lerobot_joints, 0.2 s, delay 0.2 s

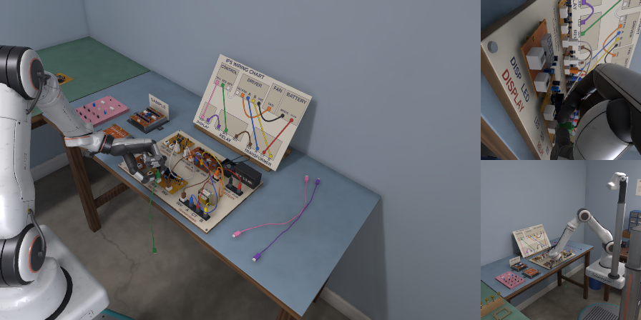R joints -44 35 115 -100 79 65, 549 139 855, 5 -78 -62, 99 -2 10, 0, tips 20 53 154, 27 81 157, 9 64 89, -14 61 80, -31 59 72. Torso joints 502. Base. Camera 25 -543 1719, 62 42 -66, 63 -77 11
{"j1.pos": -43.8, "j2.pos": 35.2, "j3.pos": 115.1, "j4.pos": -100.1, "j5.pos": 79.4, "j6.pos": 65.1, "grip.pos": 0, "thumb_x.pos": 20.4, "thumb_y.pos": 52.9, "thumb_z.pos": 153.7, "index_x.pos": 26.9, "index_y.pos": 80.6, "index_z.pos": 156.9, "middle_x.pos": 9.2, "middle_y.pos": 63.8, "middle_z.pos": 89.4, "ring_x.pos": -14.0, "ring_y.pos": 60.8, "ring_z.pos": 79.5, "little_x.pos": -31.2, "little_y.pos": 59.2, "little_z.pos": 72.4, "t1.pos": 502.3, "forward.pos": 0.0, "left.pos": 0.0, "turn_left.pos": 0.0}

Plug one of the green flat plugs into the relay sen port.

{"j1.pos": -41.1, "j2.pos": 29.3, "j3.pos": 120.2, "j4.pos": -97.6, "j5.pos": 68.4, "j6.pos": 73.7, "grip.pos": 0, "thumb_x.pos": 27.9, "thumb_y.pos": 77.5, "thumb_z.pos": 139.9, "index_x.pos": 30.7, "index_y.pos": 55.7, "index_z.pos": 140.5, "middle_x.pos": 9.2, "middle_y.pos": 63.8, "middle_z.pos": 89.5, "ring_x.pos": -14.1, "ring_y.pos": 60.8, "ring_z.pos": 79.1, "little_x.pos": -31.1, "little_y.pos": 59.3, "little_z.pos": 72.9, "t1.pos": 502.1, "forward.pos": -0.1, "left.pos": 0.1, "turn_left.pos": 0.0}
